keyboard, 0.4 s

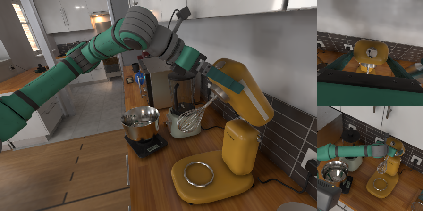R 171 171 449, 80 58 16, 20 0 -98, 128. Camera 581, -5 47 88, 99 10 0

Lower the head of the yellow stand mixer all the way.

> d25 f1 w5
